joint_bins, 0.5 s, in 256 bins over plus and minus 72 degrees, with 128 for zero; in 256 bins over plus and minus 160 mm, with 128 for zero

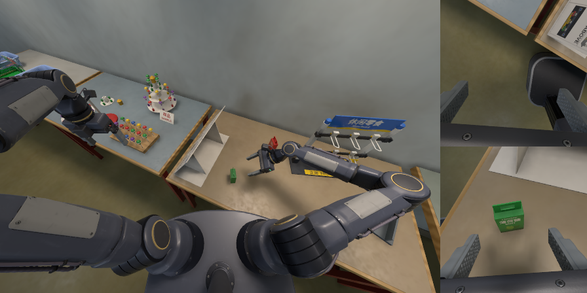R joints 66 67 64 112 -50 46 -68, 405 -153 149, 2 69 -72, 100 -3 0, 84. L joints 18 3 -2 93 -19 78 -17, 371 411 402, 0 0 -100, 0 -100 0, 110. Torso joints 567. Base. Head 0 54. Camera 45 0 830, 58 0 -81, 0 -100 0

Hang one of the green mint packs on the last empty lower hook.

123 134 125 125 127 131 122 195 128 128 128 128 128 128 128 255 128 128 128 128 128 128
